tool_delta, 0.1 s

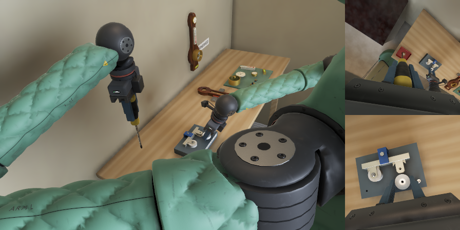R 79 796 865, -35 91 22, 54 0 84, 37. L -157 423 573, 0 100 0, 19 0 98, 29. Camera 848, -6 61 79, 99 10 0

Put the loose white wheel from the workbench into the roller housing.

R499501507500500500463 L500500500500500500471
